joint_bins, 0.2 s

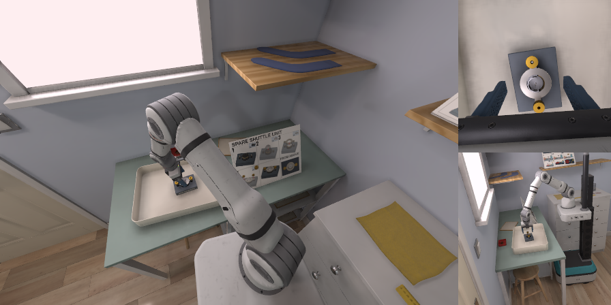R joints -33 50 99 -19 40 135, 531 255 88, 3 -23 -97, -100 -9 -1, 85. Torso joints 598. Base. Head -14 48. Camera 0 132 828, 65 -16 -74, -24 -97 0

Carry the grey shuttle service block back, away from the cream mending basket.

125 129 126 123 132 128 242 128 128 128 128 128 128
